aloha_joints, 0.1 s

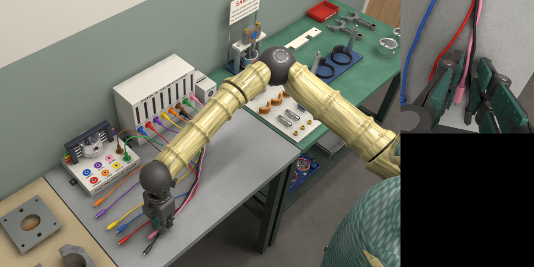R joints 107 7 76 98 -74 -76 4, 627 218 31, -1 0 -100, -99 12 1, 20. Torso joints 470. Camera 131 654 1174, 41 -52 -75, -78 -63 0
[1.873, 0.121, 1.330, 1.712, -1.289, -1.335, 0.069, 0.18, 0.470]

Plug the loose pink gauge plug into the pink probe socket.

[1.863, 0.120, 1.324, 1.713, -1.301, -1.328, 0.071, 0.18, 0.470]
